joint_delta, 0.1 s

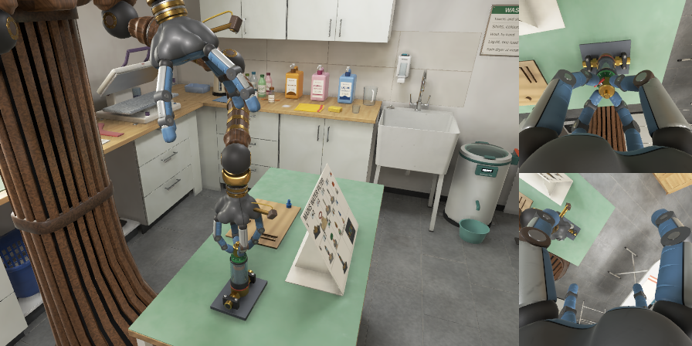R joints 60 108 -86 113 90 -76 155, 713 -291 647, 34 -3 -94, -16 -99 -3, 195, tips 0 -110 179, 109 0 179, 0 109 179, -109 0 179. L joints 4 74 -110 68 82 -66 -163, 683 -107 194, -1 0 -100, 61 -79 0, 25, tips 0 24 178, 28 -1 177, 0 -21 179, -24 -1 179. Torso joints 674. Base. Camera 1048 -891 847, -32 84 -43, 94 35 0

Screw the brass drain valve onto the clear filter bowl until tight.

R500500500499500500500500t500500500i500500500m500500500r500500500 L499499500498500500503503t500502500i502500500m500499500r499500500 B500500500
